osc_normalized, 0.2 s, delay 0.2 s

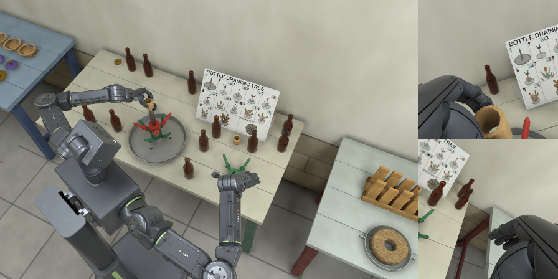R 439 -330 436, 0 0 -100, 100 0 0, 81, tips 13 -10 103, 18 89 104, 3 90 105, -11 90 102, -24 88 86. L 497 319 328, 22 -36 -91, -89 -46 -3, 31, tips 12 -17 105, 20 -60 105, 5 -62 105, -9 -36 47, -18 -35 43. Base. Camera -83 -683 1727, 38 39 -84, 70 -71 -1

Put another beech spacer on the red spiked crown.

[0.000, 0.000, 0.000, 0.000, 0.000, 0.000, -1.00, 0.000, 0.000, 0.000, 0.000, 0.000, 0.000, 0.000, 0.000, 0.000, 0.000, 0.000, 0.000, 0.000, 0.000, 0.000, 0.000, -0.001, -0.034, 0.000, 0.000, 0.000, 0.59, 0.000, 0.000, 0.000, 0.000, 0.000, 0.000, 0.000, 0.000, 0.000, 0.000, 0.000, 0.000, 0.000, 0.000, 0.000, 0.000, 0.000, 0.000]
